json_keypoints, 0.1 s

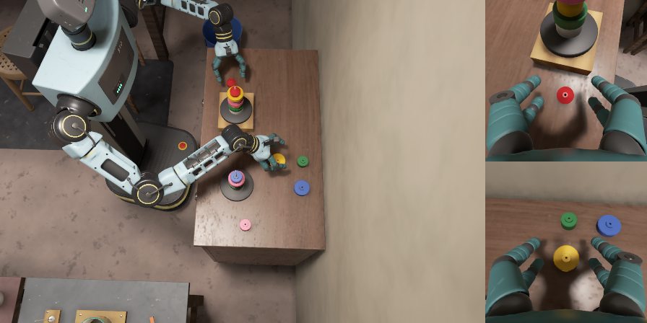R 651 -68 70, 64 18 -74, 28 -96 1, 72, tips 19 -45 131, 19 44 131, -19 44 131, -19 -44 131. L 408 208 65, 26 -55 -80, -90 -43 0, 72, tips 19 44 131, 19 -44 131, -19 -44 131, -19 44 131. Base. Camera 650 -550 1332, -9 32 -94, 97 24 -1
{"right": {"points": [573.7, -89.2, 159.4, 638.1, -23.3, 69.8, 663.6, -112.0, 70.4], "thumb": [18.6, -44.5, 131.1], "index": [18.6, 44.0, 131.3], "middle": [-18.6, 44.3, 131.3], "ring": [-18.6, -44.5, 130.9]}, "left": {"points": [376.1, 273.6, 160.5, 365.9, 188.3, 64.9, 449.2, 227.9, 65.2], "thumb": [18.6, 44.1, 131.3], "index": [18.6, -44.3, 131.0], "middle": [-18.6, -43.8, 131.1], "ring": [-18.6, 44.1, 131.0]}, "base": [0.0, 0.0, 0.000]}

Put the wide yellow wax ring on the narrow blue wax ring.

{"right": {"points": [576.8, -87.9, 154.5, 641.4, -22.1, 65.0, 666.7, -110.5, 65.5], "thumb": [18.6, -44.4, 131.1], "index": [18.6, 44.2, 131.3], "middle": [-18.6, 45.2, 131.0], "ring": [-18.6, -45.3, 131.1]}, "left": {"points": [376.2, 273.7, 160.4, 366.1, 188.4, 64.8, 449.2, 228.0, 65.0], "thumb": [18.6, 44.3, 131.3], "index": [18.6, -44.6, 131.0], "middle": [-18.6, -43.8, 131.0], "ring": [-18.6, 44.5, 130.9]}, "base": [0.1, -0.1, 0.000]}
